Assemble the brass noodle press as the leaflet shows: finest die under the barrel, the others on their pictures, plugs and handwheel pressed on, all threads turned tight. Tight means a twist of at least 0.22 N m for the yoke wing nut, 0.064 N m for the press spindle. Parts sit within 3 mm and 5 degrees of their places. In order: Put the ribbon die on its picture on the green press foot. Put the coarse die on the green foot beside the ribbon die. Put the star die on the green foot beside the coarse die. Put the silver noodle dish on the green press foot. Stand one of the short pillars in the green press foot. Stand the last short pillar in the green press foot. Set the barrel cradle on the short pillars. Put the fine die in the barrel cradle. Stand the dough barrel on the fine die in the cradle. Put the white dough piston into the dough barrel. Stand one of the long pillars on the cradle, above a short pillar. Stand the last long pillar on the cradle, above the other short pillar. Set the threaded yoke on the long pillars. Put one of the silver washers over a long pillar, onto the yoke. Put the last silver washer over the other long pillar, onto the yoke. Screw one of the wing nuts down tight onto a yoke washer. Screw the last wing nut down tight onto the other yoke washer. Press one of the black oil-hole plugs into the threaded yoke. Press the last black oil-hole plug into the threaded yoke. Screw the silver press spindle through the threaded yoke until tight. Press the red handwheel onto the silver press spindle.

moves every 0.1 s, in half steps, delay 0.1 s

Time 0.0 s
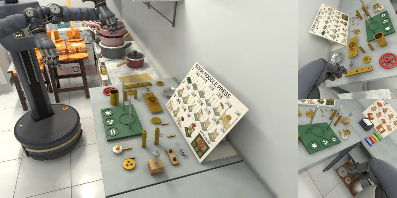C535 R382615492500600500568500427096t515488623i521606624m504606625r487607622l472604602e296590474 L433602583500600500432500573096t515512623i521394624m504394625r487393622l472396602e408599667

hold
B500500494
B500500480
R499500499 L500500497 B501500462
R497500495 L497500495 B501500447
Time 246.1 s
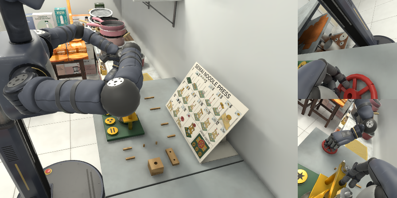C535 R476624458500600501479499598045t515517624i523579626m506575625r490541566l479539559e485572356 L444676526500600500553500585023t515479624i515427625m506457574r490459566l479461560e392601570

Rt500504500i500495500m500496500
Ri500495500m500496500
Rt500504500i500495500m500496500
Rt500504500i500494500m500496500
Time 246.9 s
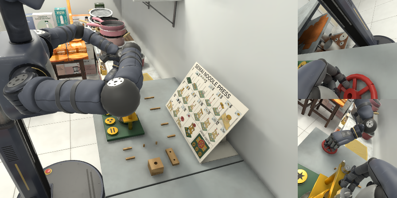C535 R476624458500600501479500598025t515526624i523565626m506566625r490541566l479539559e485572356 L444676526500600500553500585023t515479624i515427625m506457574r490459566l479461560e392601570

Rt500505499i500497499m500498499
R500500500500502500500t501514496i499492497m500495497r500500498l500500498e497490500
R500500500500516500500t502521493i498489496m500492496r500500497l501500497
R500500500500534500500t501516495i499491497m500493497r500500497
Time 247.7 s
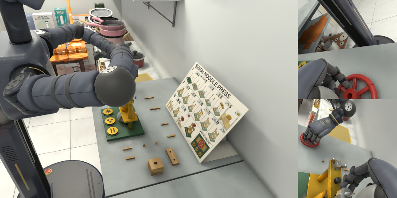C535 R476624458500600500521500598020t515528624i525563625m506564625r490540561l479540555e483564355 L444676526500600500553500585023t515479624i515427625m506457574r490459566l479461560e392601570

R500500500500572500500t504523492i497487496m499489496l500500498
R500500500500574500500r500501497l500501498e500462551
R500500500500574500500l500501498
R500500500500574500500r500501498
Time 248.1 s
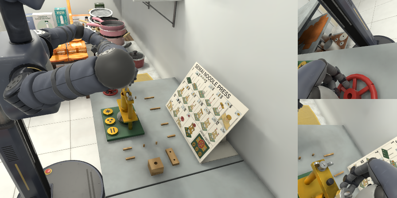C535 R476625458500600500568500573020t516528624i524563626m506563625r490541558l478541552e482557363 L444676526500600500553500585023t515479624i515427625m506457574r490459566l479461560e392601570

R500500500500572500500e496464577
R500502500500572500500
R500500500500574500500
R499500499499574501500e489478578
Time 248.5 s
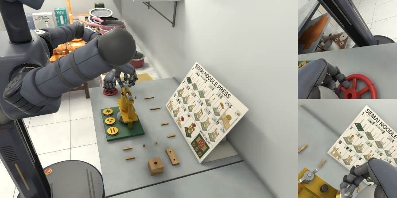C535 R476625459501600501596499528020t513528624i524563625m506563625r490542556l478541551e481550378 L444676526500600500553500585023t515479624i515427625m506457574r490459566l479461560e392601570

R500500497499572501500
R500500497500574500500t510523493m500487495r499501499
R498500496500574500500e488494562
R498500496499570501500t516523493i497490496
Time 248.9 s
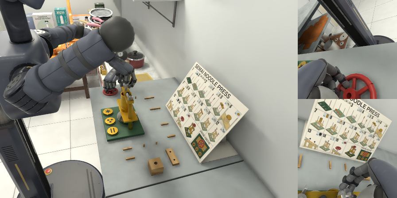C535 R476625459501600501597499475018t506529623i524561625m507565625r490543556l478541551e479547394 L444676526500600500553500585023t515479624i515427625m506457574r490459566l479461560e392601570

R497500497499558501500
R497498500501542501500t519523493i497488496l500501500
R499498501501522501500
Rt519521492i497485494
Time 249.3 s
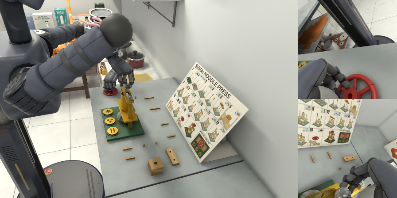C535 R476625458501600500581500441016t507531623i524563626m507561625r489543556l478542551e477547402 L444676526500600500553500585023t515479624i515427625m506457574r490459566l479461560e392601570

hold
R502500507
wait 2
L500502503
L499502504
Rt519522492i496484494m499492496
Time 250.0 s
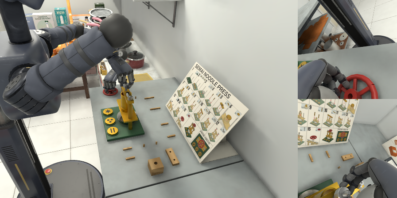C535 R476625457501600500580499441015t508531623i525563625m507560624r489543556l478542551e477547403 L444676526500600500553500585023t515479624i515427625m506457574r490459566l479461560e392601570

hold
hold
R500500503500500500500
hold
Ri497483494m499495498
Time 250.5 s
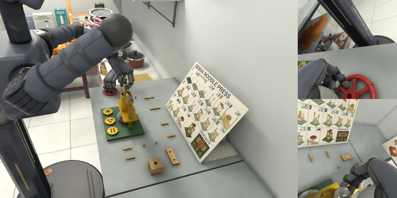C535 R476625457501600499581499441015t509531623i524563625m506558623r489543556l478542551e477547403 L443676526500600500553500585023t515479624i515427625m506457574r490459566l479461560e392601570

hold
Rt514520494i497484495m500497499
Rt507509498i499493498m500499500
Rt500499500i500500499m501501500
Rt500498500i500501500m500502500
Rt501497500i500503500m500503500
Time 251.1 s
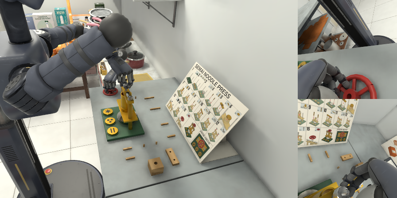C535 R476625457501600499580499441016t509530623i524565625m506557623r489543556l478542551e477547403 L443676526500600500553500585023t515479624i515427625m506457574r490459566l479461560e392601570

Rt502496500i500504500m500504500
Rt504491501i500508500m501512501r500499502l500499501
Rt504492501m501515502r500498506l501498505
Rt504495501i500504500r500499505l500499503
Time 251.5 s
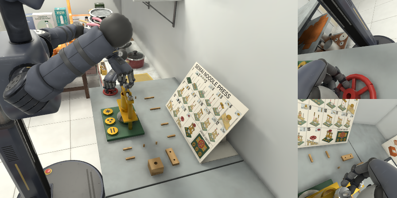C535 R476625458501600499580499440027t511525623i524570625m506564623r490543556l478542551e477547403 L443676526500600500553500585023t515479624i515427625m506457574r490459566l479461560e392601570

Rm500504501r500499503l501499505
Rr501498504l500500503
Rm500499500l500500502
Rr500499503l500500502
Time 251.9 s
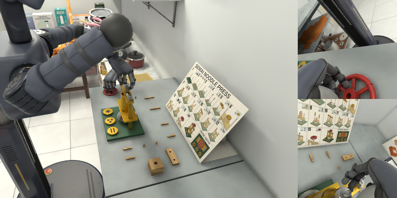C535 R476625458501600500580499441040t514520624i524574625m506575625r490540562l478540557e477547403 L444676526500600500553500585023t515479624i515427625m506457574r490459566l479461560e392601570

Rr500501502l501499502
hold
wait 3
L500500497
hold
